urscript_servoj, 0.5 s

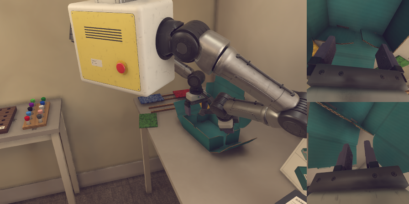R joints 8 64 -62 134 1 -69 -29, 307 -280 932, 53 -2 -85, 82 29 50, 29. L joints 71 3 -117 77 76 -60 -37, 459 -47 884, 0 0 -100, -87 50 0, 90. Torso joints 502. Base. Camera -692 -619 1565, 72 53 -44, 57 -82 -6
servoj([0.1355, 1.1161, -1.0812, 2.3407, 0.0205, -1.2032, -0.5061]) # right
rq_move(177) # right
servoj([1.2466, 0.0503, -2.0390, 1.3450, 1.3233, -1.0428, -0.6511]) # left
rq_move(10) # left
set_torso([0.502])
set_base([0.000, 0.000, 0.0000])

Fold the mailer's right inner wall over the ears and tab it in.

servoj([-0.0961, 1.3498, -0.8790, 2.3499, 0.1229, -0.7555, 0.3961]) # right
servoj([1.2405, 0.0514, -2.0456, 1.3446, 1.3147, -1.0374, -0.6479]) # left
rq_move(11) # left
set_base([0.000, 0.000, 0.0003])
